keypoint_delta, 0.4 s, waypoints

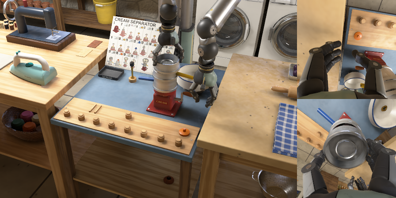R 82 736 1352, 0 100 0, 92 0 40, 105, tips 0 -63 145, 23 55 147, 0 60 146, -23 55 147. L 221 804 1128, 1 100 0, -95 0 32, 27, tips 0 23 145, 23 -22 146, 0 -22 146, -23 -22 146. Base. Camera 1010, 0 58 82, 100 1 0

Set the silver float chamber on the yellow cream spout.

R494514515513499507486499495t500519503i500492501m500487501r500491501 L500500500495499502503499499i500500500m500500500r500500500 B500500500
